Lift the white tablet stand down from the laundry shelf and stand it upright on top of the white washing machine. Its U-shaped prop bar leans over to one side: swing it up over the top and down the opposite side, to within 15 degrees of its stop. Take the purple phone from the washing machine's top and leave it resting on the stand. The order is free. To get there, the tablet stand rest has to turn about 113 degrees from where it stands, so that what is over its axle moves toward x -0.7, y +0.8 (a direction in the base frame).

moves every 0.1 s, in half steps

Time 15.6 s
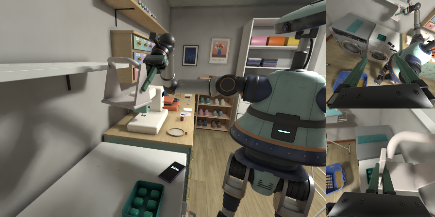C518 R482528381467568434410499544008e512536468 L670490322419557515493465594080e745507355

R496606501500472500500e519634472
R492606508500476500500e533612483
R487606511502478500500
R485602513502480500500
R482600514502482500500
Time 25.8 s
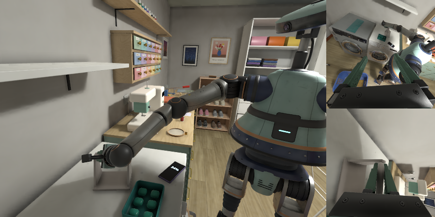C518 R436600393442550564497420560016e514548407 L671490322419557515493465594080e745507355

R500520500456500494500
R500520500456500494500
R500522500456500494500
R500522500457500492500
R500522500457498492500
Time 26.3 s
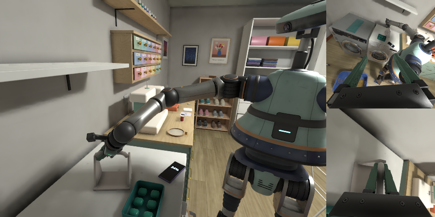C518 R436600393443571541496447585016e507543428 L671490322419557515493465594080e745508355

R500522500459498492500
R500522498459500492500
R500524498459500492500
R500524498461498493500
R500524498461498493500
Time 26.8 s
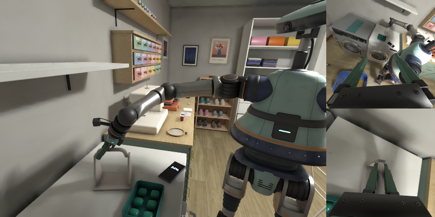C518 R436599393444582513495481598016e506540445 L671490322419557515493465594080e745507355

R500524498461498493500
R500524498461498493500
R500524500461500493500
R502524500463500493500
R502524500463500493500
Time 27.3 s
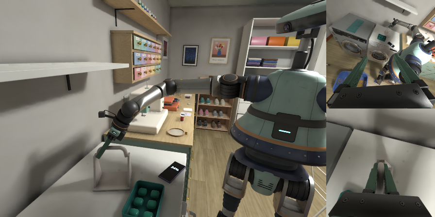C518 R436599393446583485494514599016e509536460 L671490322419557515493465594080e745507355

R502524500463500493500
R502524500463500493500
R502524500464500494500
R504524501466500494500
R503522503466500494500
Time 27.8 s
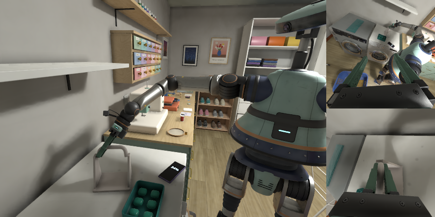C518 R436599392449574456494548587016e512532469 L671490322419557515493465594080e745507355

R503522503466500494500
R501522502476500496500
R499522504486502497500
R500522502490500498500
R499520504492500498500
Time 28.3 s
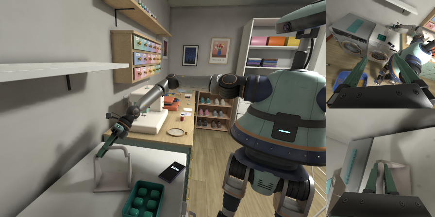C518 R436599392450561439495569573016e514531472 L671490322419557515493465594080e745507355

R501520504492500498500
R501520502492500498500
R501520504492500498500
R501522504490500498500
R501522504490500498500
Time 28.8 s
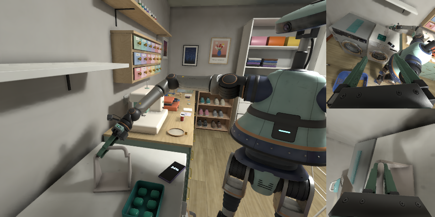C518 R436599392451554432496577564016e514531472 L671490322419557515493465594080e745507355

R501522502490500498500
R501520502492500498500
R501520502492500498500
R501520502490500498500
R501520502488500497500
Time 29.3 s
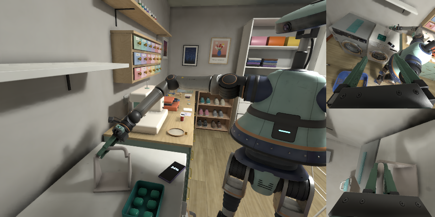C518 R436599392451547426496583555015e513532471 L671490322419557515493465594080e745507355

R500518502490500498500
hold
hold
R500510500502500500500
R500502500500500500520
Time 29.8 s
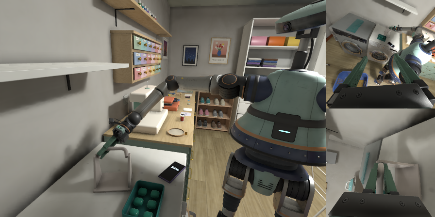C518 R436599392451541423497587549015e513533471 L671490322419557515493465594080e745507355

R500500500
hold
hold
hold
hold
R501500502
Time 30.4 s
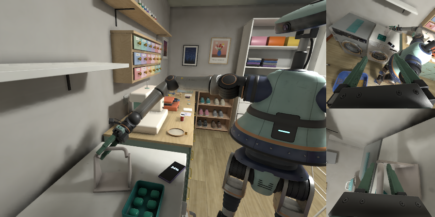C518 R436599392451542423497587549035e513533471 L670490322419557515493465594080e745507355

R507494512
R516486528
R529474550
R543466563502498500540
R557466565507492504540
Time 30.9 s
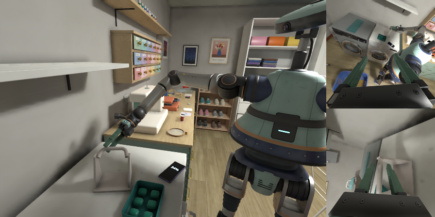C518 R442594402451542423496587550035e518525479 L670490322419557515493465594080e745507355

R565474556513486507540
R569484541517480508536
R571492531521476509500
R570496525524474510500
R570496525524474512500
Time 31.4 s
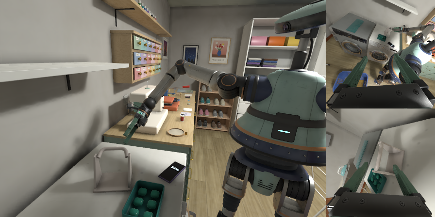C518 R461590413461551423480576562080e528510487 L670490322419557515493465594080e745507355

R570498525524474512500
R570498525524474512500
R567502522522476511500
R567506520522476511500
R570514518523476514500
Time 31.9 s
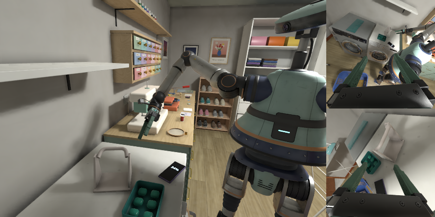C518 R479590419472564429457558569080e536499489 L670490322419557515493465594080e745507355

R569520514523476516500
R566526507523476516500
R565532503523478516500
R566540501523480518500
R566546497523480518500
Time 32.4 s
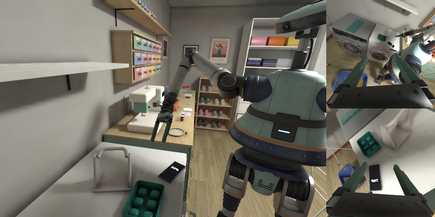C518 R496597421475574437437536569080e542497492 L670490322419557515493465594080e745507355

R565550495522478520500
R563554492522478520500
R564556490522480520500
R560554491520482519500
R547542492517484516500
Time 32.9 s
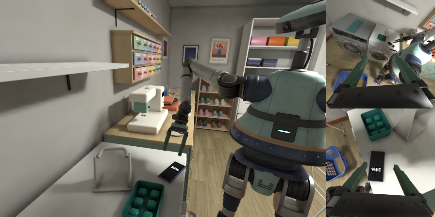C518 R513611419471581448420510560080e540511497 L670490322419557515493465594080e745507355

R532528495512490511500
R517514498
R506504499502498500500
hold
hold
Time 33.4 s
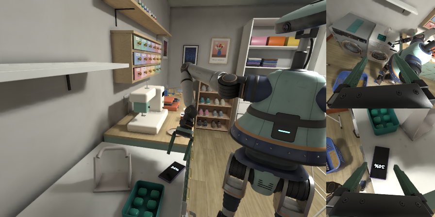C518 R519616418468582452416499554080e538515497 L670490322419557515493465594080e745507355

R497510495
R494520490500504500500e486528497
R492532484500506500500
R488540481500506498500
R488542481500506498500e452530466
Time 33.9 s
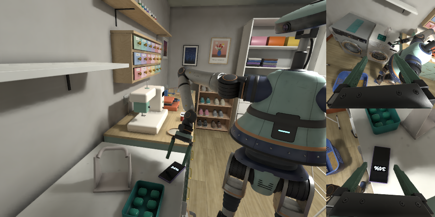C518 R518622415468582453418500557080e532523494 L670490322419557515493465594080e745507355

R491540486e454526458
R496534491500502500500e463518465
R499526498e475512474
R499518498e482506481
R498512500e489506487
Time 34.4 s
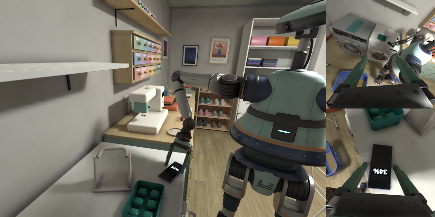C518 R516630413467582454419500559080e523527485 L670490322419557515493465594080e745507355

R500506500e494500492
Re497502495
hold
R500500500500500500460
R500500500500500500460
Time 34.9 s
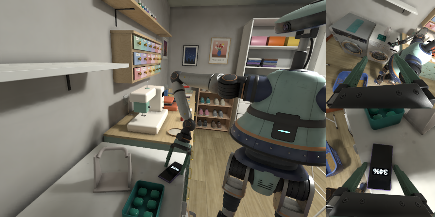C518 R516631413467582454419500559076e522527484 L670490322419557515493465594080e745507355

R500500500500500500460
R500500500498500500490
R500500500498500500490
R500500500500500500490
hold
hold
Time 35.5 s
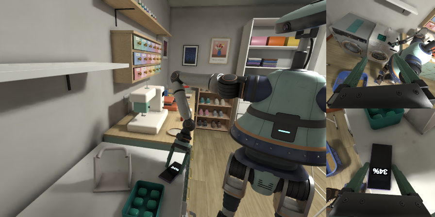C518 R516631413467582454419500559069e522527485 L670490322419557515493465594080e745507355

hold
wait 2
R500490500
R498476500
R486462507e522468520
R470452516500502500500
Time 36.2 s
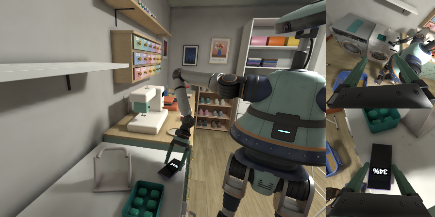C518 R515627413467582454419501559069e525524487 L670490322419557515493465594080e745507355

R445464526
R424478536498504500500
R412486541
R412486541500504502500
R412486541501504502500
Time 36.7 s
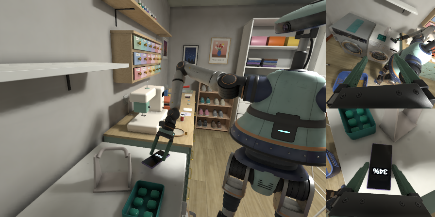C518 R493620424466582454421501561069e530514490 L670490322419557515493465594080e745507355

R414486542501504502500
R413490539
R412494533500500500500
R411500522500492500500
R407508511500484502500
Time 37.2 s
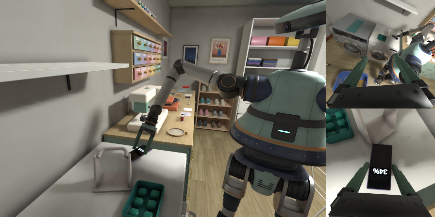C518 R469619432467582453419501559069e525511485 L670490322419557515493465594080e745507355

R408518497500476502500e455540457
R414522490500472502500e453556454
R432520490500476502500e467560468
R454512495500486502500
R478504499501494502500
